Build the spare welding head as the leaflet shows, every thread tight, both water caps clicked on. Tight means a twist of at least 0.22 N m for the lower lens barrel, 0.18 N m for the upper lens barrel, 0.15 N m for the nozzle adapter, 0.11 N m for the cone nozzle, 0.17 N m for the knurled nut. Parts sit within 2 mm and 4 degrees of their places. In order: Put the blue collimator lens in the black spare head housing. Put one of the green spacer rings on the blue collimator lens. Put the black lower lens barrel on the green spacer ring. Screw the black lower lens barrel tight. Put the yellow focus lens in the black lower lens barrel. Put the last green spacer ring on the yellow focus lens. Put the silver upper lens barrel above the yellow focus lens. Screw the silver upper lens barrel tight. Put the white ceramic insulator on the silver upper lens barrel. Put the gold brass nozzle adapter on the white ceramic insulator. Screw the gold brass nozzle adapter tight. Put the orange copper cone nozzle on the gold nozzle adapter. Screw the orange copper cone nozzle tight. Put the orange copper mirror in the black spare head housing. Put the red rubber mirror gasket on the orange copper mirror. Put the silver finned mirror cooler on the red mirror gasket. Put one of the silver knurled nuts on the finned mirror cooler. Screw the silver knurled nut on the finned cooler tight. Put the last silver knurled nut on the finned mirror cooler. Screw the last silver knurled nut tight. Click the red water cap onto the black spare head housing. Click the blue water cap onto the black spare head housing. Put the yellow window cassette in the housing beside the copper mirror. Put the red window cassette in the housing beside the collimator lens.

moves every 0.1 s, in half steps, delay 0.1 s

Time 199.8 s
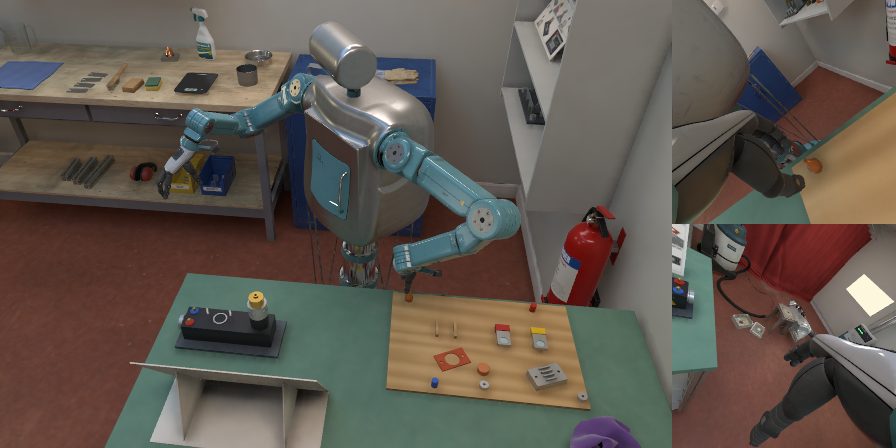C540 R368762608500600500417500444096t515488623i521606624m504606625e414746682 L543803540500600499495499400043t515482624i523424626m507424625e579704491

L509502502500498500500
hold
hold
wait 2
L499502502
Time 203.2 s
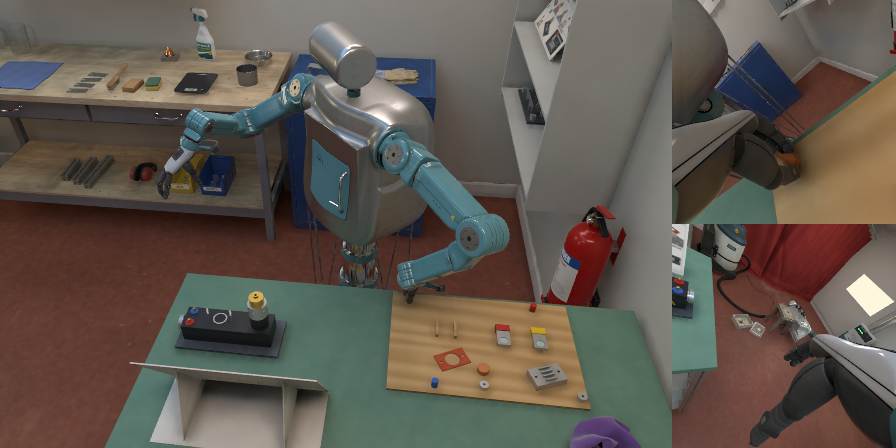C540 R368762608500600500417500444096t515488623i521606624m504606625e414746682 L545818540500600500497500400017t515469624i524436625m506437625e574713489

L478452493500476500500i499509497
L457448487500468500500m500508497
L433450478500466500500
L416452475500466500500
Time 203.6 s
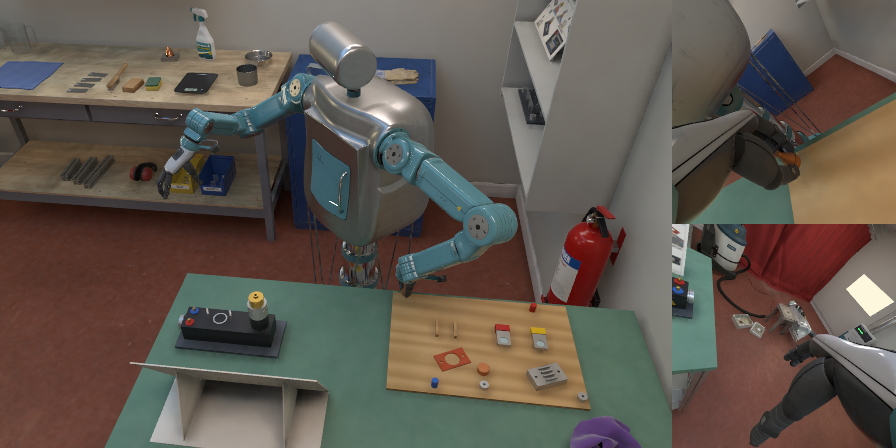C540 R368762608500600500417500444096t515488623i521606624m504606625e414746682 L540809539500600500513500401016t515468624i524436625m507437625e578706491

L408456472500464500500
L408458472500464500500
L410462473502464501500
L410462473502462501500
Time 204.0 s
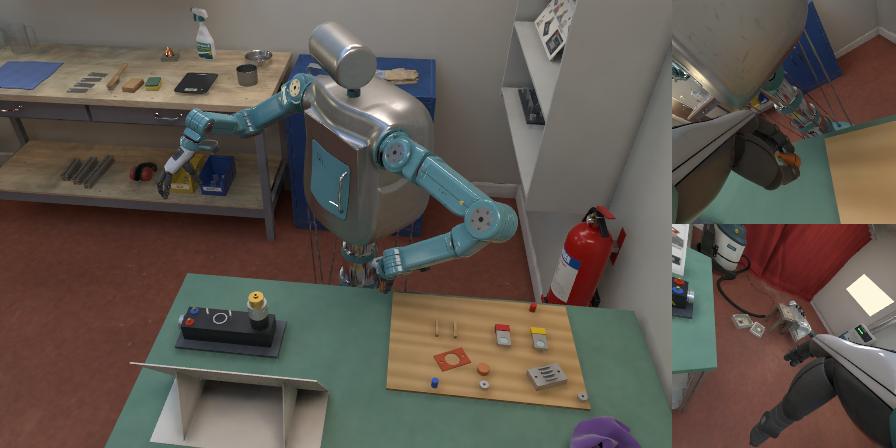C540 R368762608500600500417500444096t515488623i521606624m504606625e414746682 L522799533501600500538499408016t515468624i524437625m506438625e578704490

L411462471499462502500
L411462471499462502500
L411462471500462500500
L411462471500462500500
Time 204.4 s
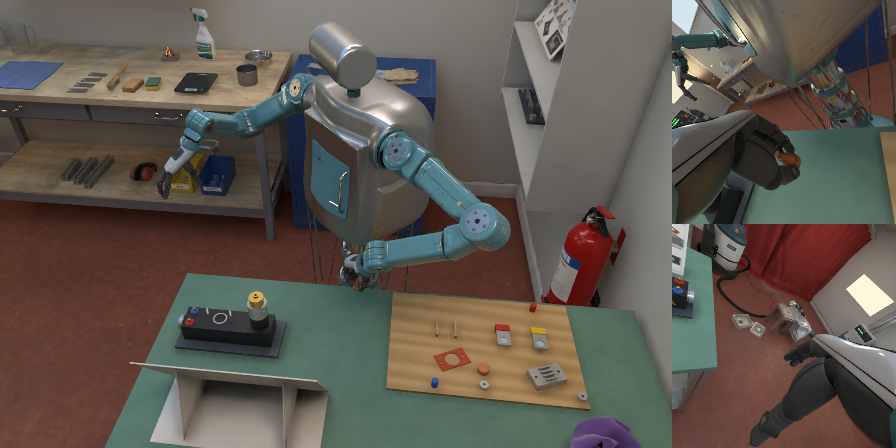C540 R368762608500600500417500444096t515488623i521606624m504606625e414746682 L502791527501600500562500422016t515468624i524437625m506438625e574707488

L411464471499462502500e459514481
L411464471499462502500
L411460471499462502500
L411462474500462500500
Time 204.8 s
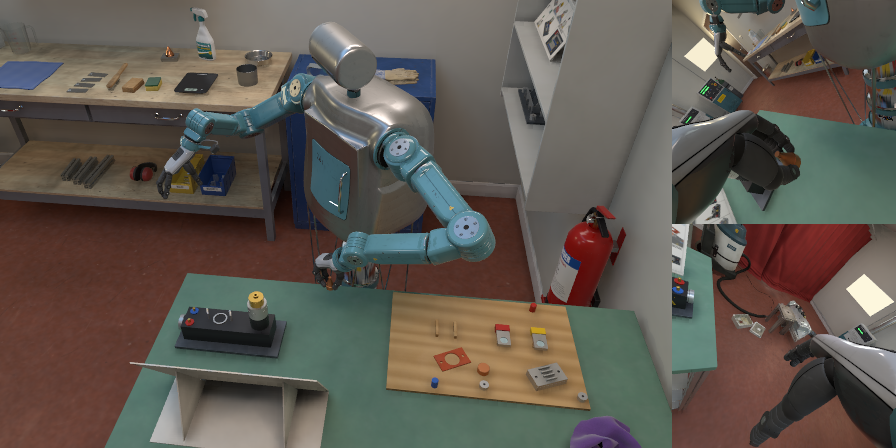C540 R368762608500600500417500444096t515488623i521606624m504606625e414746682 L483783521500600500581499442016t515468624i524437625m506438625e565711484

L410462473502462501500
L411462471502462501500
L411462471499462502500
L410462473499462502500e425504489
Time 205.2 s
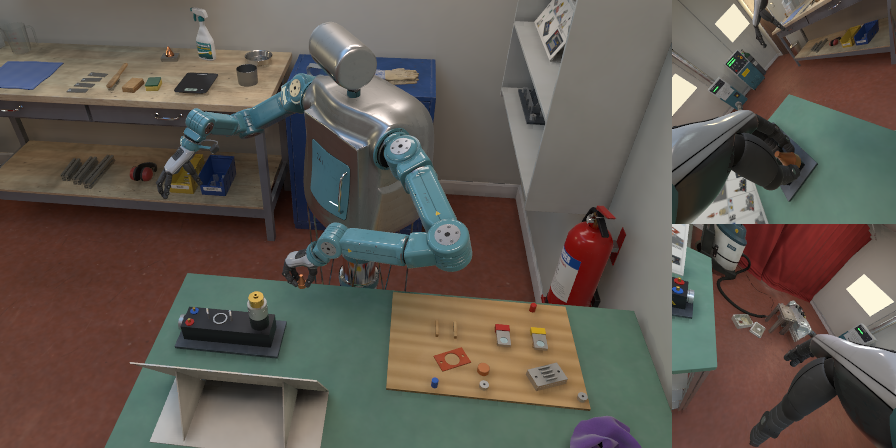C540 R368762608500600500417500444096t515488623i521606624m504606625e414746682 L464775515501600500594500466016t515468624i524437625m506438625e552714481

L408464472500464500500
L408468472500466500500
L423484475499466502500
L441498482499466502500
